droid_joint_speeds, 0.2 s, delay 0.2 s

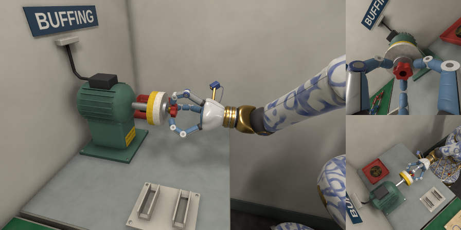R joints -46 53 -54 128 5 -72 -154, 661 -4 160, 100 0 0, 0 -22 -98, 47, tips 0 -32 132, 27 16 133, -27 16 132. Torso joints 449. Base. Camera 535 461 427, 21 -83 -51, -97 -25 0

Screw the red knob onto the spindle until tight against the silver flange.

[0.00, 0.00, 0.00, 0.00, 0.00, 0.00, 0.00, 0.72, 0.000, 0.020, 0.000, -0.021, -0.012, -0.004, 0.019, -0.014, 0.000, 0.000, 0.000, 0.000, 0.00]
